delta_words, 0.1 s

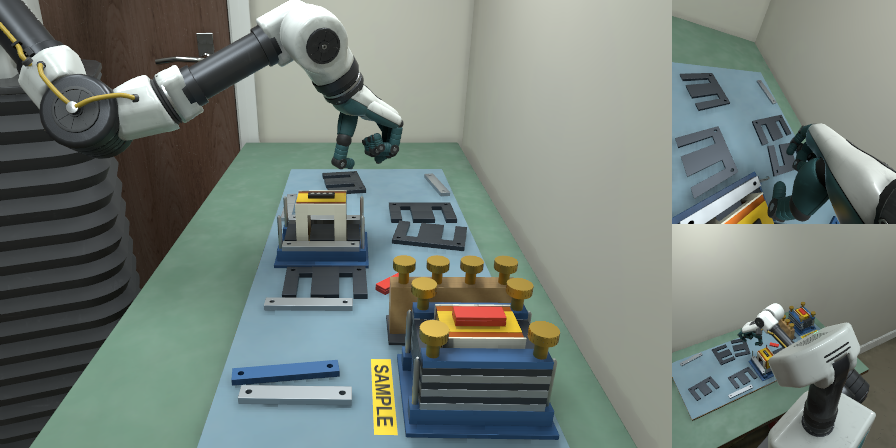R 41 265 793, -4 100 0, 83 3 56, 25, tips 16 19 107, 16 75 108, 6 43 74, -10 40 66, -21 39 60. Base. Camera 398, -1 41 91, 100 1 0

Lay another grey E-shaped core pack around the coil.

R right 8 down 6 tipaway 1 cw 3 open 1t500500500i500500500m500500499r500499500l500500500 B500500500
